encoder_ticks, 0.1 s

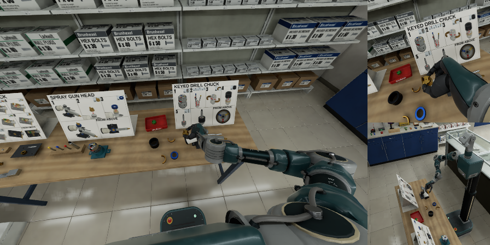R joints 34 58 -72 131 -5 -60 136, 471 -77 174, 38 63 -68, 85 -52 0, 13, tips 15 27 124, 16 65 125, 7 45 63, -10 42 56, -22 42 51. Torso joints 877. Base. Head -8 52. Camera 127 -15 711, 61 -8 -79, -14 -99 0
2438,2705,1230,3533,1986,1364,3595,13,15,27,124,16,65,125,7,45,63,-10,42,56,-22,42,51,877,0,0,2048,1957,2640

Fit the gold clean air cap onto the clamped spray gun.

2455,2832,1253,3512,2057,1544,3568,0,17,42,120,18,51,120,7,45,62,-11,43,56,-22,42,50,877,0,0,2048,1957,2640
